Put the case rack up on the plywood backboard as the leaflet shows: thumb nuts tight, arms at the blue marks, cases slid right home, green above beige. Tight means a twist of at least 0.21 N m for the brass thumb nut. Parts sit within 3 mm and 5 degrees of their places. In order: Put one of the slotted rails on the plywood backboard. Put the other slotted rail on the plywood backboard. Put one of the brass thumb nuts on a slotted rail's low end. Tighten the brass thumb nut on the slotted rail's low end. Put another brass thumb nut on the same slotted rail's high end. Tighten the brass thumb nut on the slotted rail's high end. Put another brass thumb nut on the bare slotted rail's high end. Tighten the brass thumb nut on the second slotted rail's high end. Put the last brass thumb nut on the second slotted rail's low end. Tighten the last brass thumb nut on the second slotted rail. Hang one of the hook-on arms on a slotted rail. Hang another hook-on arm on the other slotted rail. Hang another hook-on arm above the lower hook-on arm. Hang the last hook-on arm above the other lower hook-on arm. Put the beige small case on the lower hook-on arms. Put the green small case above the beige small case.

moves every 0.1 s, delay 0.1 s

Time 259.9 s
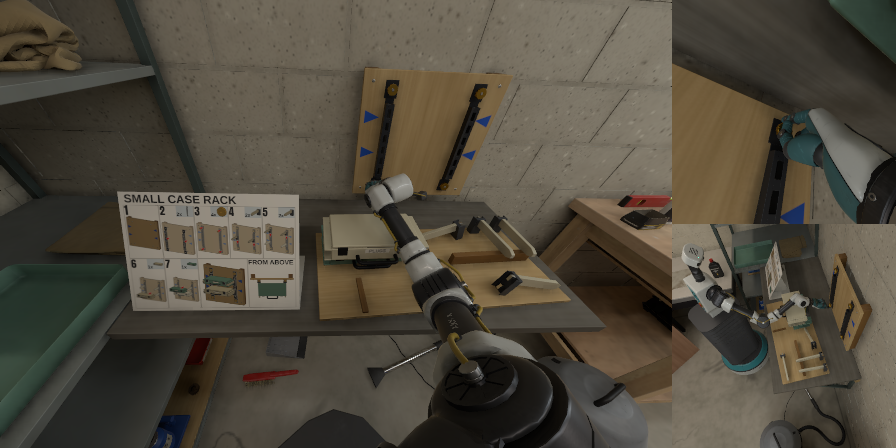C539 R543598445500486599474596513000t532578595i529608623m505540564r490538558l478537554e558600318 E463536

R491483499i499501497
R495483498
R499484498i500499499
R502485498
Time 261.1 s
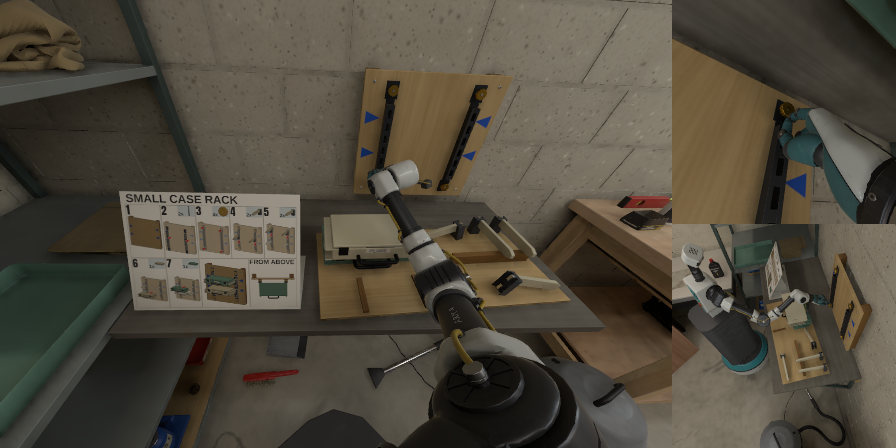C539 R545587446500485599473595514000t532578595i525605622m505540564r490538558l478537554e560596321 E463536

R503513499i505500500
R499512499
R495511498i502504499
R493509498i502506499
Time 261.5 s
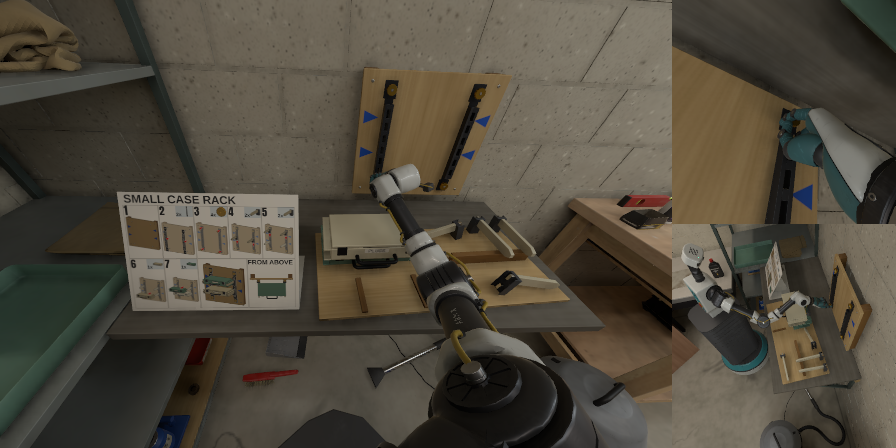C539 R547591446500486599474596513000t532578595i532599624m505540564r490538558l478537554e560597320 E463536

R490508498i500509498
R487505498i499510498
R485501498i496512497
R485497497i493509498
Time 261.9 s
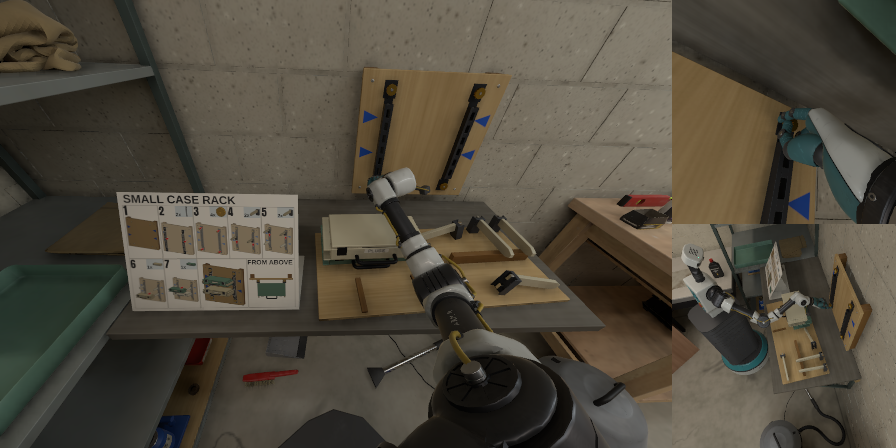C539 R544594446500486599475596513000t532578595i538605623m505540564r490538558l478537554e558598320 E463536

R487491497i491506498
R491487497i492502500
R496486498i494498501
R500487499i494496502
